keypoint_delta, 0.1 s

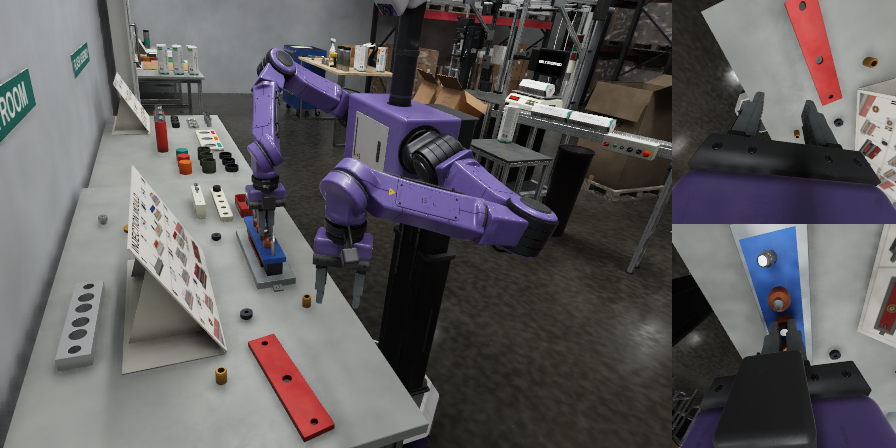R -147 535 1035, 1 100 1, -93 1 -37, 12. L 40 456 641, 0 100 0, -99 0 12, 54. Base. Camera 635, 3 44 90, 100 -8 0

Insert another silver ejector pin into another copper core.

R500501500514500505485500493 L500500500 B500500500
